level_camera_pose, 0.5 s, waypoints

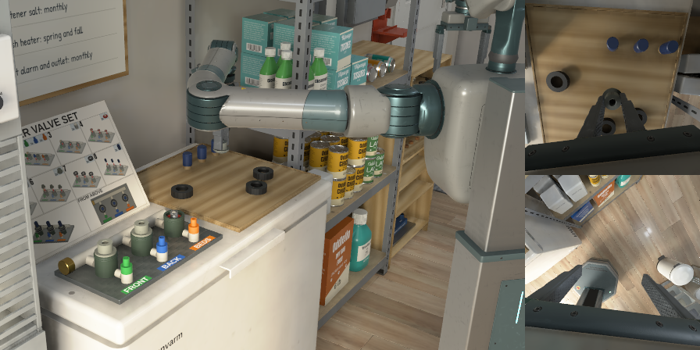R 600 529 2075, 0 100 0, 97 0 23, 128. L -91 725 1906, 0 100 0, 37 0 93, 32. Base. Camera 1691, 1 40 92, 100 -4 0
R650632769500600500597500523128 L477681727500600500537500593032 B500500500

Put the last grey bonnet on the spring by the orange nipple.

L464681677500600500537500593027
